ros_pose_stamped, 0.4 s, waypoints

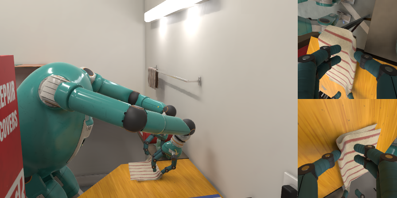R 470 -124 739, -48 15 -86, -87 -12 47, 24, tips 0 -21 146, 12 20 147, -12 20 146. L 436 69 739, -42 -29 -86, 87 15 -48, 23, tips 0 21 146, 12 -19 147, -12 -19 147. Base. Camera 410 -1317 1276, 1 98 -18, 100 -1 0
right_pose: {position: {x: 0.4695, y: -0.1239, z: 0.7393}, orientation: {x: 0.711, y: -0.653, z: -0.236, w: 0.114}}
right_gripper: {position: 0.0240}
right_thumb: {thumb_x: 0.0000, thumb_y: -0.0213, thumb_z: 0.1456}
right_index: {index_x: 0.0115, index_y: 0.0198, index_z: 0.1466}
right_middle: {middle_x: -0.0115, middle_y: 0.0198, middle_z: 0.1463}
left_pose: {position: {x: 0.4358, y: 0.0687, z: 0.7389}, orientation: {x: -0.599, y: -0.756, z: 0.253, w: 0.079}}
left_gripper: {position: 0.0231}
left_thumb: {thumb_x: 0.0000, thumb_y: 0.0208, thumb_z: 0.1458}
left_index: {index_x: 0.0115, index_y: -0.0194, index_z: 0.1466}
left_middle: {middle_x: -0.0115, middle_y: -0.0194, middle_z: 0.1469}
base: {forward: 0.0000, left: 0.0000, turn_left: 0.000}

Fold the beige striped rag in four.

right_pose: {position: {x: 0.4638, y: -0.1152, z: 0.7742}, orientation: {x: 0.730, y: -0.650, z: -0.197, w: 0.073}}
right_gripper: {position: 0.0403}
right_thumb: {thumb_x: 0.0000, thumb_y: -0.0293, thumb_z: 0.1455}
right_index: {index_x: 0.0115, index_y: 0.0282, index_z: 0.1466}
right_middle: {middle_x: -0.0115, middle_y: 0.0281, middle_z: 0.1463}
left_pose: {position: {x: 0.4277, y: 0.0925, z: 0.7821}, orientation: {x: -0.620, y: -0.753, z: 0.217, w: -0.038}}
left_gripper: {position: 0.0697}
left_thumb: {thumb_x: 0.0000, thumb_y: 0.0440, thumb_z: 0.1458}
left_index: {index_x: 0.0115, index_y: -0.0433, index_z: 0.1467}
left_middle: {middle_x: -0.0115, middle_y: -0.0433, middle_z: 0.1469}
base: {forward: -0.0001, left: 0.0002, turn_left: 0.000}
